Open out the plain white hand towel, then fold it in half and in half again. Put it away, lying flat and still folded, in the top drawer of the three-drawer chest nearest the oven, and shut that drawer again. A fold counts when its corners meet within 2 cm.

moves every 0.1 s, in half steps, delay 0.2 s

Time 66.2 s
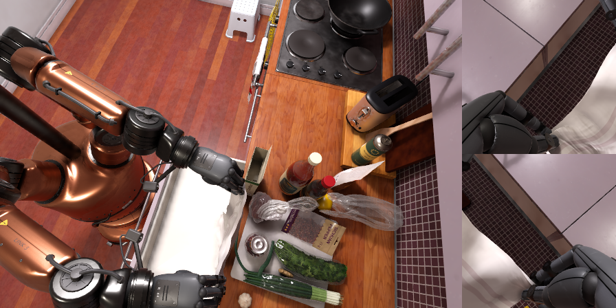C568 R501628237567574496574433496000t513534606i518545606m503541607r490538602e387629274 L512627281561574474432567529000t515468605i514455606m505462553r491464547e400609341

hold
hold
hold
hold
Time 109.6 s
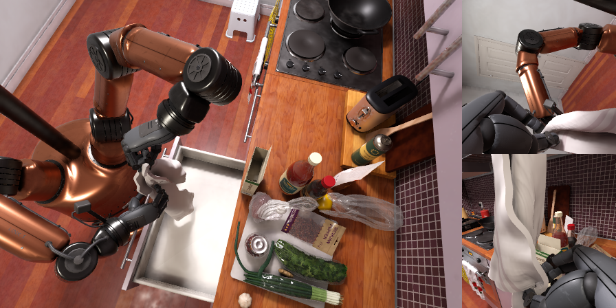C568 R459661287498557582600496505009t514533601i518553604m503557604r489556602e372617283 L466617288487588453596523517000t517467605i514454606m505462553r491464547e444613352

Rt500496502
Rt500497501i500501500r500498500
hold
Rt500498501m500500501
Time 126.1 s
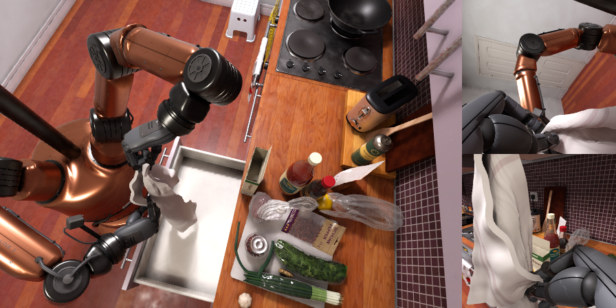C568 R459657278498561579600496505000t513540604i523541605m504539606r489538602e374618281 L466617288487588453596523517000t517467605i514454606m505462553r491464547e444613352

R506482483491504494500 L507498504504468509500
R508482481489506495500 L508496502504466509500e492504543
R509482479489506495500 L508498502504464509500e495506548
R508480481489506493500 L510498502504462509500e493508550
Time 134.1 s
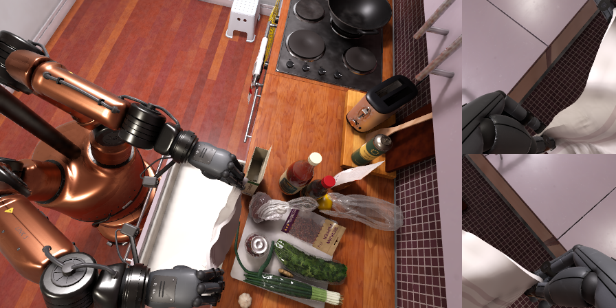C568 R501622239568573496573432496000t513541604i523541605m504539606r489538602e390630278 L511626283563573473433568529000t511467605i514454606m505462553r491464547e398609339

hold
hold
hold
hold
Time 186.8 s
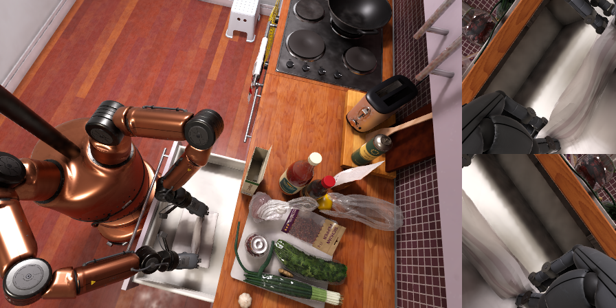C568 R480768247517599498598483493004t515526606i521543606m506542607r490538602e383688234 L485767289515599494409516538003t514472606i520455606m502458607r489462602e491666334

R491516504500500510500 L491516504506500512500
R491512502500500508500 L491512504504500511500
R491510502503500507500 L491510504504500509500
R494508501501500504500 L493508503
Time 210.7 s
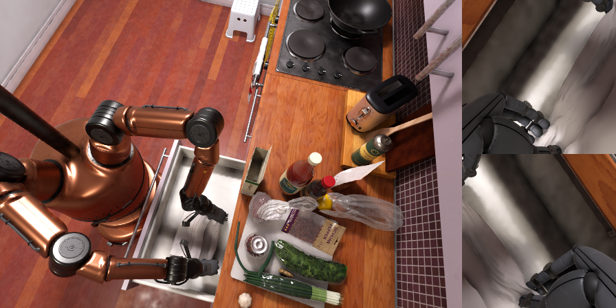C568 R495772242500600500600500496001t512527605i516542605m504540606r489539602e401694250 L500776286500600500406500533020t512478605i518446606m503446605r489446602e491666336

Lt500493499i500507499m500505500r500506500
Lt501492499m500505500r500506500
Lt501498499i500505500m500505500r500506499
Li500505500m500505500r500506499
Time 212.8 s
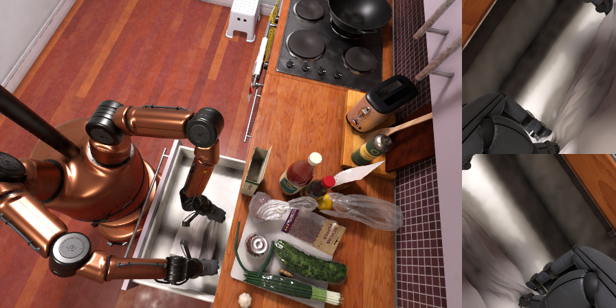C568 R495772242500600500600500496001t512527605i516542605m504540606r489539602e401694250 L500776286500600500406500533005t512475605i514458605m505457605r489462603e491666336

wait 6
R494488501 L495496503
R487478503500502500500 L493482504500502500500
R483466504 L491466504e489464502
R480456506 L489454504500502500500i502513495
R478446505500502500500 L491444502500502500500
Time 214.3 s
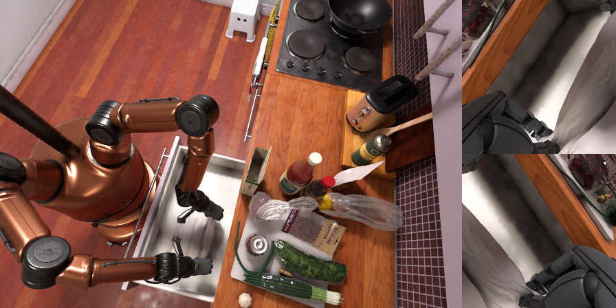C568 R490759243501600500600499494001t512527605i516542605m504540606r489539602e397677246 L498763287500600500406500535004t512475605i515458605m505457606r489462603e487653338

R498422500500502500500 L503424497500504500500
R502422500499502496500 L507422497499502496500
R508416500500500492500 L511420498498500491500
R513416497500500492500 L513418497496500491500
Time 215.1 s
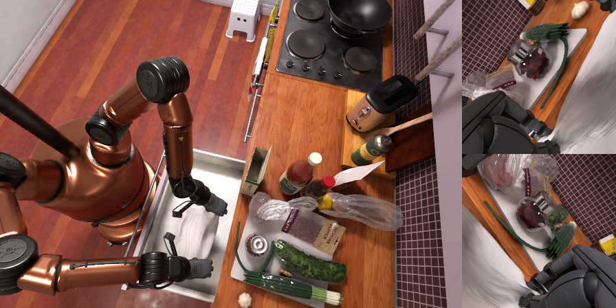C568 R492723243509600500599491493001t512527605i516542605m504540607r489539602e389659245 L502728285508600497408508538004t512475605i515458605m503457606r489462603e467626346

R520430492498500483500 L520430494493500486500
R520438492499500485500 L522438493495500487500
R524448493499500487500 L524450493495500487500
R524474493500500490500 L524472495496500491500
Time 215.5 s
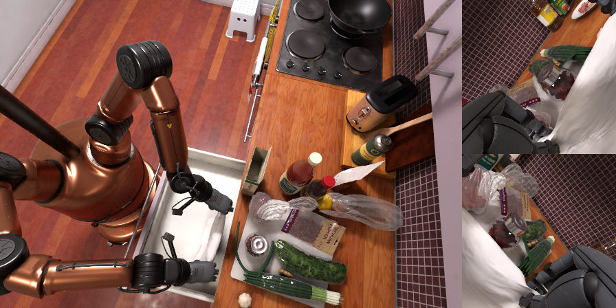C568 R496710241519598498598481493001t512528605i516542605m504541607r489539602e387655245 L506714284517598493409518537004t512474605i515458605m502457605r489462603e458619350

R520494494 L521492497499500496500
R511502496 L513504499500500498500
L504502499
hold
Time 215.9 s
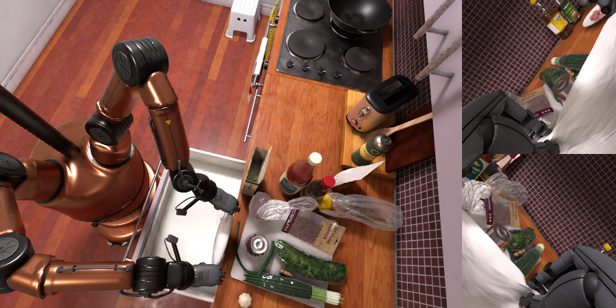C568 R501703240526597498596474493001t512528604i516542605m504541607r489539602e389656246 L511707282523597491411525537004t512474605i515458605m502457606r489462603e456618351

hold
hold
hold
hold
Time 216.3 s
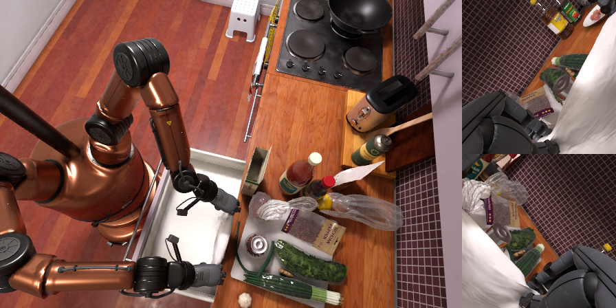C568 R501703240526597498596474493001t512528604i516542605m504541607r489539602e389657246 L512707282524597491411525537004t512474605i515458605m502457606r489462603e456618351

hold
hold
hold
hold
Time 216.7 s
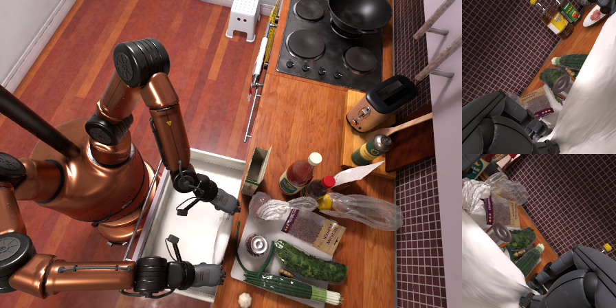C568 R501703240526597498596474493001t512528604i516542605m504541607r489539602e389657246 L512707282524597491411525537004t512474605i515458605m502457606r489462603e456618351

hold
hold
hold
hold
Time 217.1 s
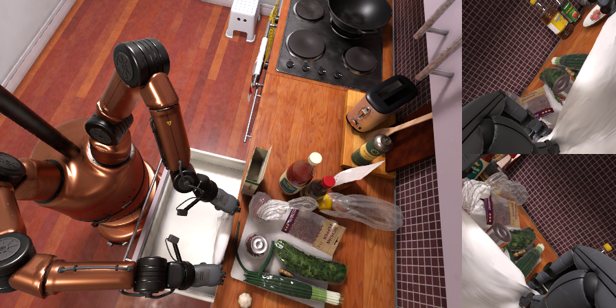C568 R501703240526597498596474493001t512528604i516542605m504541607r489539602e389657246 L512707282524597491411525537004t512474605i515458605m502457606r489462603e456618351

hold
hold
hold
hold
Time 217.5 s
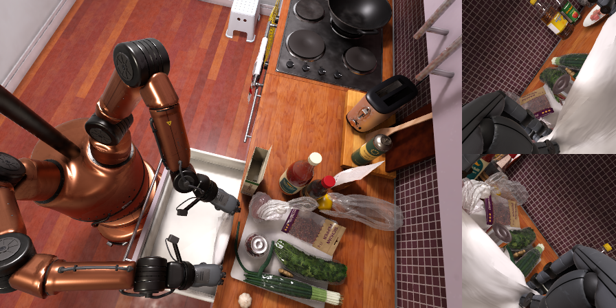C568 R501703240526597498596474493001t512528604i516542605m504541607r489539602e389657246 L512707282524597491411525537004t512474605i515458605m502457606r489462603e456618351

hold
hold
hold
hold
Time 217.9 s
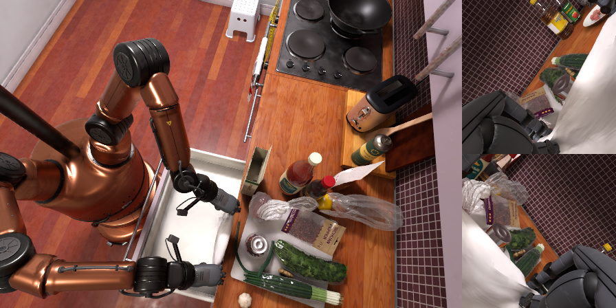C568 R501703240526597498596474493001t512528604i516542605m504541607r489539602e389657246 L512707282524597491411525537004t512474605i515458605m502457606r489462603e456618351

hold
hold
hold
R498506501 L496506501
R493514503500500502500 L493514503500500502500
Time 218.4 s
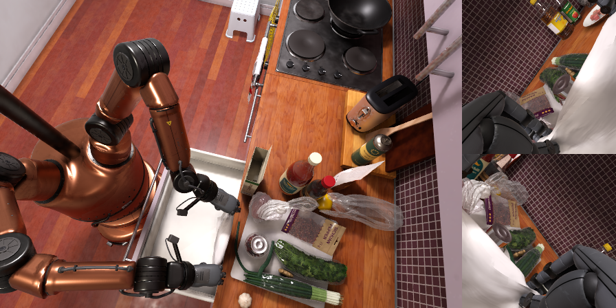C568 R501703240526597498596474493001t512528604i516542605m504541607r489539602e389657246 L512707282524597491411525537004t512474605i515458605m502457606r489462603e456618351

R491520502499500504500 L491520502501500504500
R487522503501500506500 L487524503503500505500
R474522506500500510500 L472522506504500509500
R459518509501500513500 L459518509505500513500
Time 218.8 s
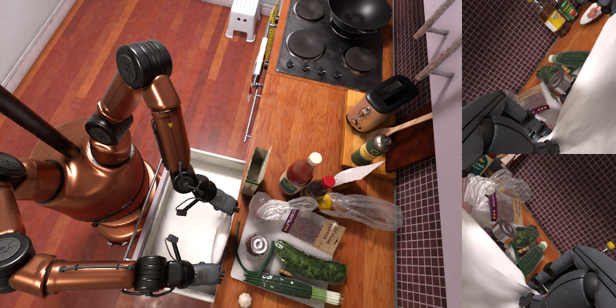C568 R500706240524597498597475493001t512528604i516542605m504541607r489539602e389657246 L510710283522597491410524537004t512474605i515458605m502457606r489462603e458619351

R450514511501500515500 L452512512505500513500
R448512513500500516500 L448512513507500514500
R450512513502500517500 L448512513507500516500
R450514513502500517500 L450514513507500516500
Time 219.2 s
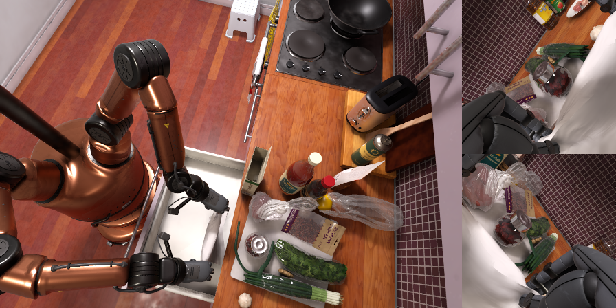C568 R492710242516599498598484493001t512528604i516542605m504541607r489539602e385653245 L502714284514599494409515538004t512474605i515458605m502457605r489462603e457618350

R448522513501500521500 L448522513508500518500
R448528513502500525500 L448528511509500523500
R450534513502500527500 L448532511511500525500
R452538513502500527500 L450536511511500525500
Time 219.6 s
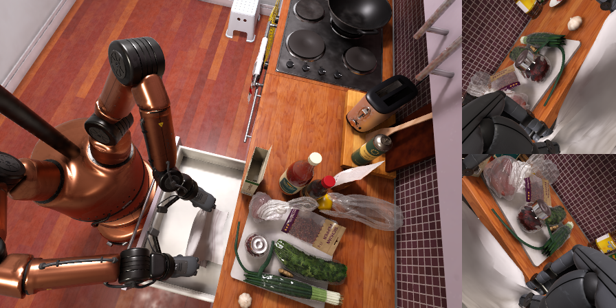C568 R479715245500600500600500492001t512527605i516542605m504540606r489539602e380648245 L489719288500600501408499538004t512474605i515458605m503458605r489462603e454617351

R452544513502500527500e503510495 L452540512510500527500
R454546512502500527500 L454542512511500525500
R457548510502500525500 L457544510509500523500
R461548509501500521500 L458544511508500518500t502476491
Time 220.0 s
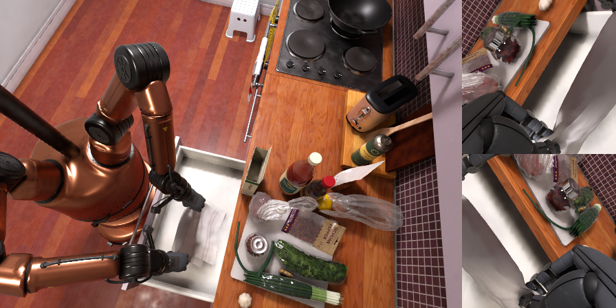C568 R468724248480598502598520492001t512527605i516542605m504540606r489539602e380648244 L478727290480598508410479537004t513475605i515459605m503458605r489462603e457618349

R463548510502500519500 L461546509508500518500m501506498
R465550510502498519500 L463548508506500518500
R465552508500500518500 L463548508507500516500t502475491
R465554508500500518500 L463548510507500516500m501506497
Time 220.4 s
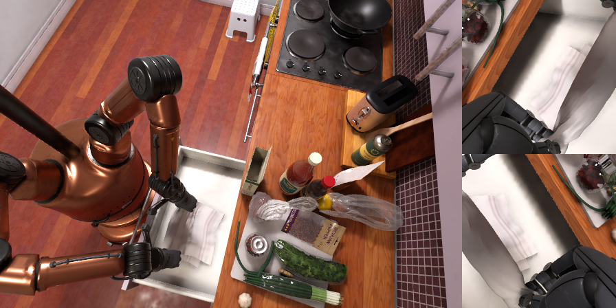C568 R459733250466594503594534493001t512527605i516542605m504540606r489539602e381651244 L469736292468594514413465536003t513475605i515459605m503459605r489462603e463623345

R465552508502500519500 L463548510508500518500
R465550508502500517500 L463548508508498518500
R472544508501500515500 L470540507505500513500
R478532505501500513500 L476530505504500509500
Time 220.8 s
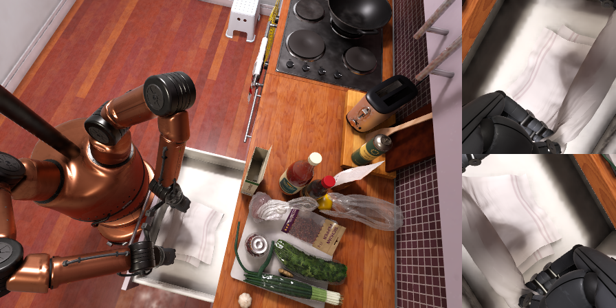C568 R450746252452588504587548494001t512527605i516541605m504540606r489539602e384655243 L460748295455587519419451533003t513475605i515459605m503460605r489462603e471631339

R487516503 L487516503
L496504501501500502500
hold
hold
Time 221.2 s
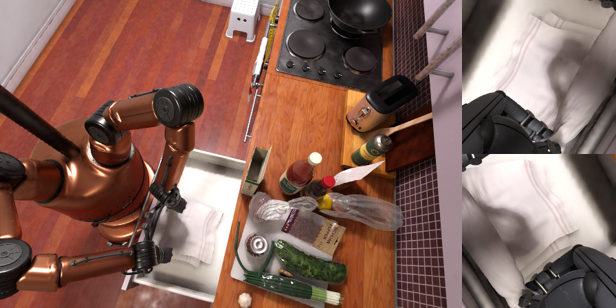C568 R446752253446584504584554494001t512527605i516541605m504540606r489539602e386658243 L456753296450584521422446532003t513475605i515459605m503460605r489462603e476637335

hold
R500500500
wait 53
Rt502521492i500489495m500493496 Lt502476491m501505498r500499500
Rt501513496i501498499m500501499r500507501 Lt501484495i501503498m501498499r500493500
Rt500501499i502509500m500511499r500514500 Lt500497498i502490500m500488500r500487500
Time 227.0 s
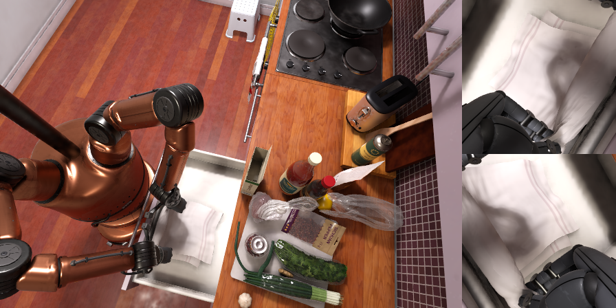C568 R446752253446584504584554494001t513527605i516541605m503540606r489539602e386658243 L455753296450584522423445532003t513475605i515459605m503460605r489462603e476637335

Rt500495500i502516501m500514500r500514500 Lt500503499i502486501m500485500r499483501
Rt500493500i501514500m501514499r501508499 Lt499505500i502486500m500487501r501490500
Rm501509500r500507500 Lt499505500i501490499r501493499
Ri500502500m501504500r500505500 Lt500502500i500497499m500498500
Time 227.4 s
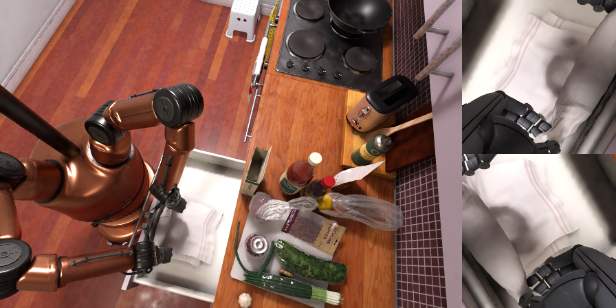C568 R446752253446584504584554494013t512526604i518553606m502551605r489552602e386658243 L455753296450584522423445532015t513475604i517448606m503447605r489448603e476637335

Rt500499500
Li500501501
hold
hold
Li500501500
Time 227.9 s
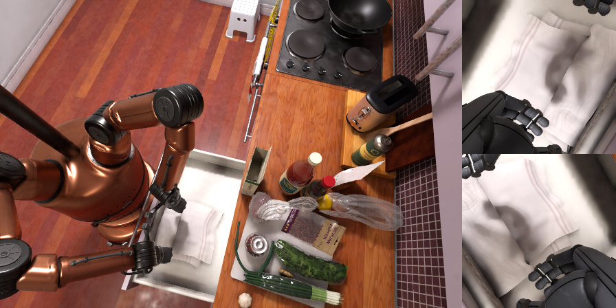C568 R446752253446584504584554494023t512521604i518557606m503557605r489557602e386658243 L455753296449584522423445532023t513478604i518443606m503443605r490443602e476637335

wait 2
R500494500 L500494500
R502480500e494494499 L502480500499500498500
R504464501499500498500e488488497 L504466501
R504452499499500496500e484476500 L504454501499500498500
R513452497500500492500 L513450499497500493500
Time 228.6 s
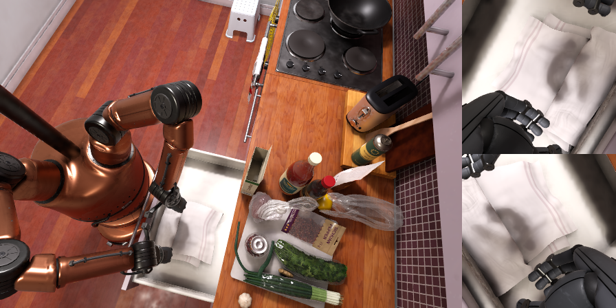C568 R447749253446584504584554494023t512521604i518557606m503557605r489557602e386657243 L456750296450584521422446532023t513478604i518443606m503443605r490443602e474635336

R532462495500500484500 L533460497493500484500
R551482493497500477500 L555478494491500477500
R566504491497500470500 L571498494490500473500e501500513
R574522492499500469500 L577516495488500473500e519518506
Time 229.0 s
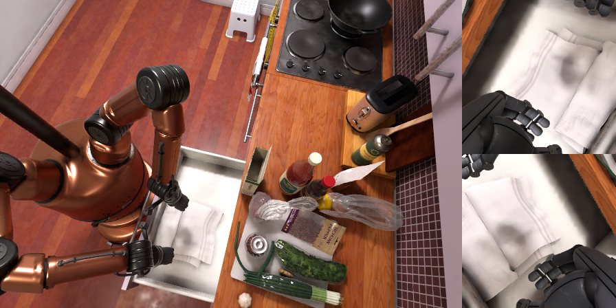C568 R452740252454589503589546493023t512521604i518557606m503557605r489557602e383653243 L462741295458589518418454534023t513478604i518443606m503443605r490443602e468627342

R574536492498500471500 L577530495487500475500e533532499
R569544493498500473500 L573542494489500475500e544544496
R565552494498500475500 L566550497491500477500
R561556494499500477500 L563554496491500477500
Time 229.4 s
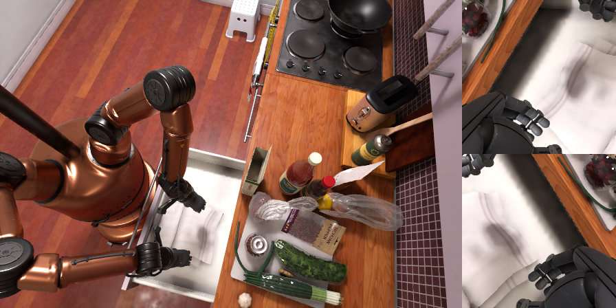C568 R468746250474597502596526493023t512521604i518557606m503557605r489557602e387658244 L478746293476596510411474537023t513478604i518443606m503443605r490443602e471630343

R557552495499500479500 L557552495492500480500
R549550493498500481500 L551550493492500482500
R543546493498502483500 L543546493493500484500
R533542491499502487500 L534540495494500488500
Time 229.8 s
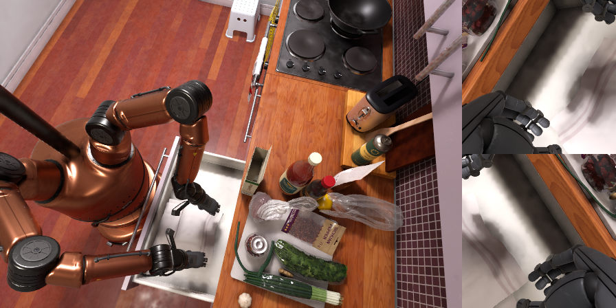C568 R482758249491600501599510493023t512521604i518557606m503557605r489557602e394669246 L492758292491599504408490538023t513478604i518443606m503443605r490443602e481643342

R526534494498500489500 L526532496496500491500
R517524496 L517524496497500493500
R509510498499500496500
R502500499500500498500
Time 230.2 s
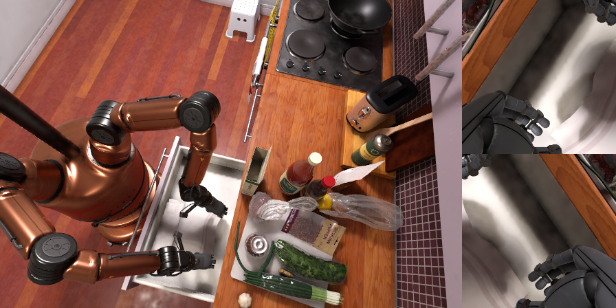C568 R489767247499600500600501492023t512521604i518557606m503557605r489557602e399679248 L499766291499600501407499538023t513478604i518443606m503443605r490443602e487654342

hold
hold
R504516499 L506516499
R509532498 L513532497
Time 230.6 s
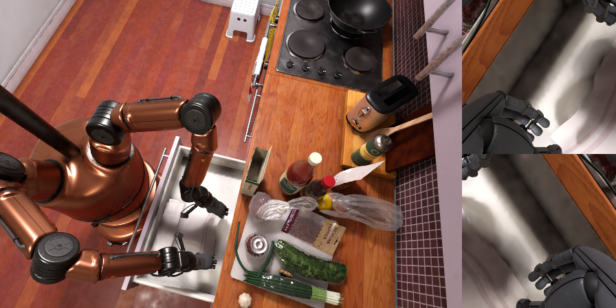C568 R490767247500600500600500493023t512521604i518557606m503557605r489557602e399681248 L500767291500600500407500538023t513478604i518443606m503443605r490443602e488656342

R511536498 L513536497
R509530498 L509530498
R504526499 L504526501
R500522500 L502522500
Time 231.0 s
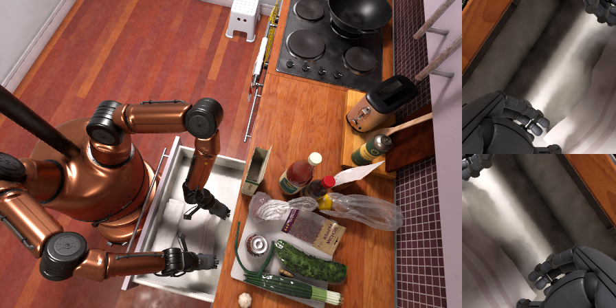C568 R492773247500600500600500493023t512521604i518557606m503557605r489557602e401687250 L502773290500600500407500538023t513478604i518443606m503443605r490443602e490661341

R500512500 L500512500
Rt500501500
hold
Lm500500501
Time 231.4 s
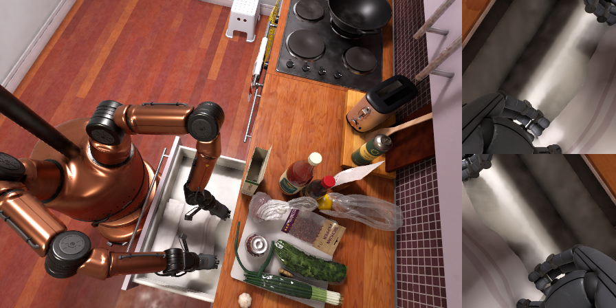C568 R492777247500600500600500493023t512521604i518557606m503557605r489557602e401691251 L503777290500600500407500538022t513478604i518444606m503444605r490443602e491666341

Ri499500499
L500504500
L500506500t499499501
hold
Rm500499500
Lm500499500
Ri501500500
Rt500505500i501497501m500495500r500494500 Lt500492499i500506500m500505500r500504500
hold
Ri500496500m500495500r500494500 Li500506499m500505500r500504500
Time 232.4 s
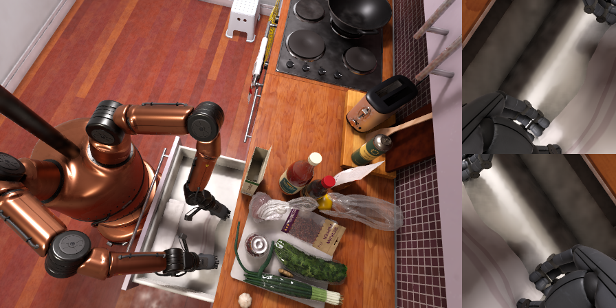C568 R492777247500600500600500493022t512522604i517557605m503556605r489557602e402691251 L503777290500600500407500538022t512478605i518444606m503444605r490443602e491666341

Rt500505500i500494500m500495500r500494500 Lt501495500i500506500m500505500r500504500
Rm500495500r500494500 Lt501495500i500506500m500505500r500504500
Rt500505500i500495500m500495500r500494500 Lt501500500i500506500m500505500r500504500
Rt500505500i500494500m500495500r500494500 Li500508499m500506500r500504500
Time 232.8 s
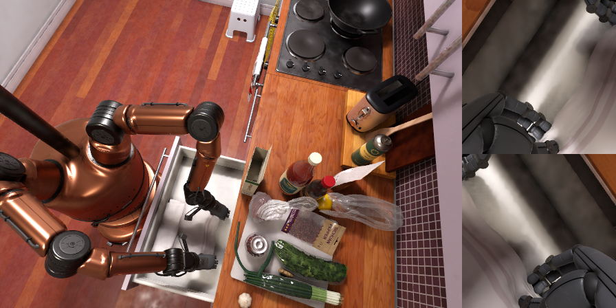C568 R492777247500600500600500493014t513526604i518553605m503551605r489551602e402691251 L503777290500600500407500538011t512473605i518449605m503449605r490447602e491666341

Rt500505500i500494500m500495500r500494500 Li499509498r500504500
Rt500506500i500494500m500495500r500494499 Li499509497m500506499r500504500
Rt500507499i500493498m500494499 Lm500506499r500504500
R498506500t500505499 Li500504499m500506500r500504500
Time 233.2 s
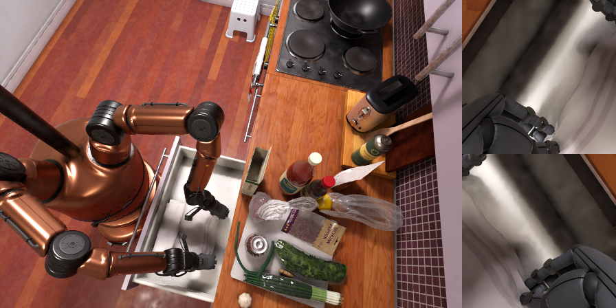C568 R492776247501600500600499493003t513530605i518546606m503545606r489542603e402691251 L503777290500600500407500538005t512474605i518456606m503455606r490453602e491666341

Rt501513496i499493497 Lt501495499i500501500m500501500r500506500
Rt501520493i498490496m501494497 Lt501488496i499505498m501502498
Rt502524491i498488495m501493496 Lt502481494i499509496m501504497
Rt502524491 Lt502480493i499510495
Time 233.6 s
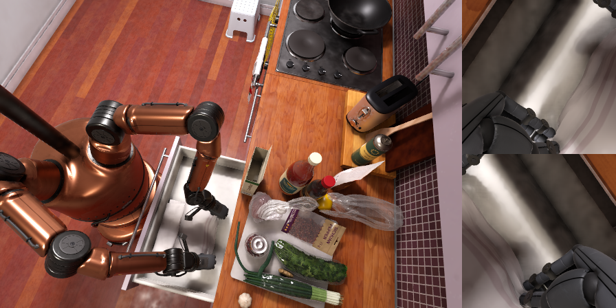C568 R492776247501600500600499493000t513529606i518542605m503542606r489539602e402691251 L503777290500600500407500538002t512474605i518459605m503460606r490458602e491666341

Li498510496
hold
hold
Rt502524491 L501506502
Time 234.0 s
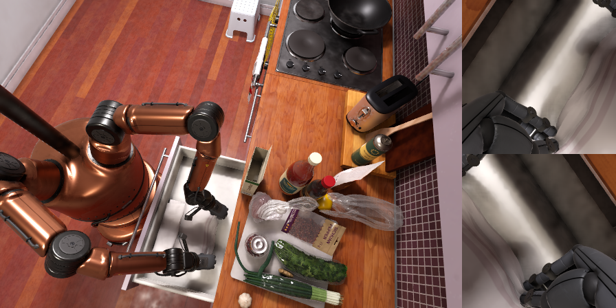C568 R492776247501600500600499493000t512530606i519542605m503542606r489539602e402691251 L503777290500600500407500538000t513472604i520459605m504459605r490461602e491666341

Lt503481493
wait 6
R496494499 L497494503
R492482500e492478490 L493482504
R487468501e489464487 L485468503e493488503
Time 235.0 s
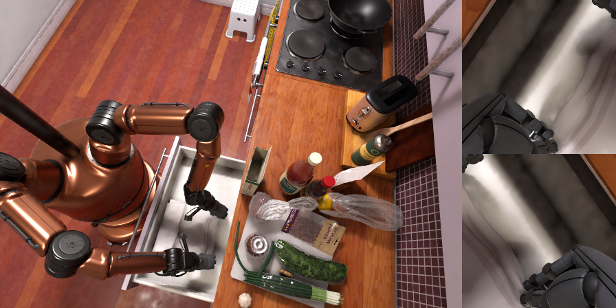C568 R492776247500600500600500493000t512530606i519542605m503542606r489539602e402691251 L503777290500600500408500538000t511471604i516459605m504459605r490461602e491666341

R480456499e485450486 L479456501m500505497e487456501
R469450501501500506500e481444483 L469448503503500507500
R458450505501500515500 L456448504505500513500
R450448505500500516500 L450448505507500516500
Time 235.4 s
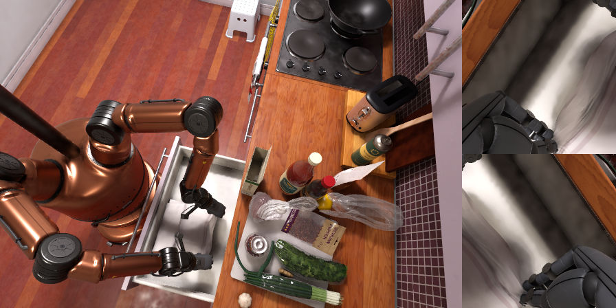C568 R488769247500600500600500493000t512530606i519542605m503542606r489539602e399683248 L499769291499600501407499538000t511471604i516459605m503459605r490461602e490660341

R445448506502500519500 L445448506509500516500
R443452505501500521500 L441450505508500518500i501511495
R441456505501498521500 L441458505508500518500m501505498
R441468507503498523500 L443470505510500521500
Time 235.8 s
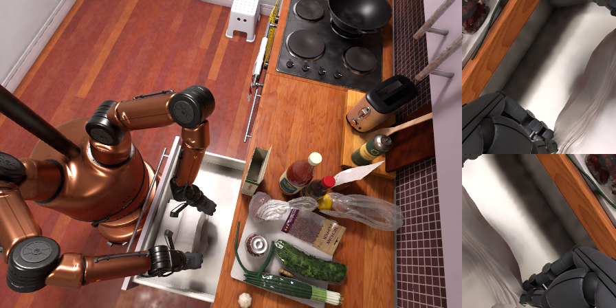C568 R479759248489599501599511492000t512530606i519542605m503542606r489539602e394670245 L489759292489599505408488537000t511471604i516459605m503459605r490461602e483646341

R443482507503500523500 L443482505509502523500i499511495
R445494506502500525500 L443494505509502525500
R448500504502500525500 L448502504509500523500
R456504504501500521500 L456504504508500518500
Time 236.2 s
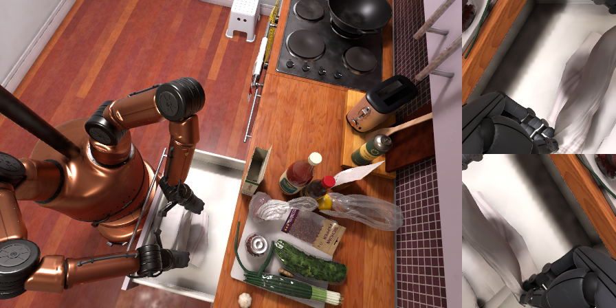C568 R464752249471596502595530493000t512530606i519542605m503542606r489539602e388662243 L474752293472595512412470536000t513471605i518458605m504460605r490461602e477637340

R467504503500500516500 L464504504507500516500
R481502504 L479502503
hold
hold
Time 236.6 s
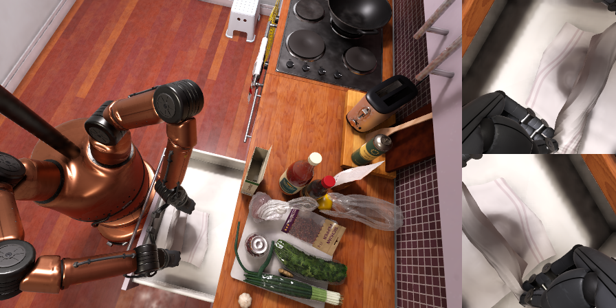C568 R455753250457590503590543493000t512530606i519541605m503542606r489539602e387660243 L465752294460590517417456534000t512471605i517458605m504460605r490461602e476636338

R500500498
hold
hold
L500500500
hold
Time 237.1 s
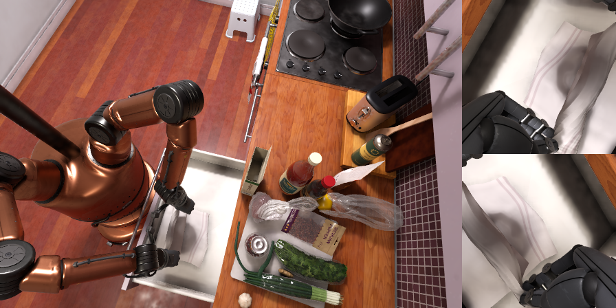C568 R454753250457590503590543493000t512530606i519541605m503542606r489539602e387660243 L465753294460590517417456534000t512471605i517458605m504460605r490461602e476636338

R500494500 L500496500
R502472500 L502472500
R504446501500498498500e484478498 L504446501499500498500
R504420499501498496500e478466499 L506420499499502496500
R507402497499500496500e474456504 L508402500499502496500
R511396498499498496500 L508396500499502496500
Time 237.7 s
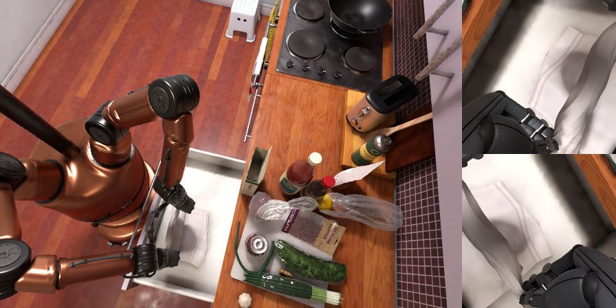C568 R455747250457590503590543494000t512530606i519541605m503542606r489539602e385657243 L466747294460590516417457534000t512471605i517458605m504460605r490461602e472631340

R510396500499498494500 L508396500499502496500
R511394498500498492500 L511394498497502493500
R511394496500500492500 L511396498496500493500
R511394496499500487500 L511396498494500488500
